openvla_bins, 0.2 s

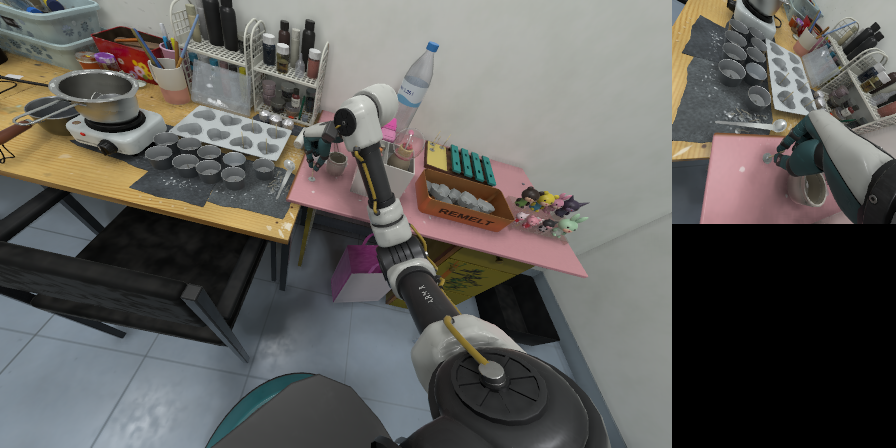R -58 -157 591, -21 60 77, -76 -60 25, 0, tips 15 38 125, 17 54 126, 7 44 74, -10 41 66, -21 39 59. Base. Head -38 36. Camera 429, 21 -59 -78

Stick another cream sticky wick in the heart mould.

128 126 126 128 128 128 0 128 128 128 128 127 128 128 128 128 128 128 128 128 128 128 128 128 128 128 128
